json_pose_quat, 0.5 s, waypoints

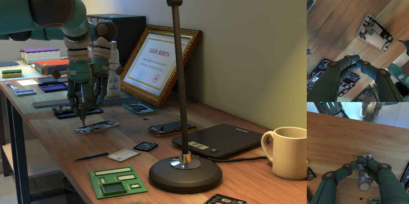R 502 -115 73, 0 0 -100, -21 98 0, 3, tips 0 -10 144, 12 8 146, -12 12 145. L 581 20 57, -28 -12 -95, -70 -65 29, 0, tips 0 4 144, 12 -4 146, -12 -5 146. Base. Camera 172 -1256 391, 43 87 -25, 90 -45 -2
{"right": {"position": [0.502, -0.115, 0.073], "rotation": [0.000, 0.103, -0.995, 0.001], "gripper": 0.003, "thumb": [0.000, -0.010, 0.144], "index": [0.012, 0.008, 0.146], "middle": [-0.012, 0.012, 0.145]}, "left": {"position": [0.581, 0.020, 0.057], "rotation": [0.115, 0.903, -0.400, -0.106], "gripper": 0.000, "thumb": [0.000, 0.004, 0.144], "index": [0.012, -0.004, 0.146], "middle": [-0.012, -0.005, 0.146]}, "base": [0.000, 0.000, 0.000]}

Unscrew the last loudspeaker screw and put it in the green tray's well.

{"right": {"position": [0.504, -0.111, 0.073], "rotation": [0.001, -0.340, -0.940, 0.001], "gripper": 0.000, "thumb": [0.000, 0.009, 0.134], "index": [0.012, -0.002, 0.142], "middle": [-0.012, -0.008, 0.135]}, "left": {"position": [0.581, 0.020, 0.056], "thumb": [0.000, 0.003, 0.144], "index": [0.012, -0.003, 0.146], "middle": [-0.012, -0.004, 0.145]}}
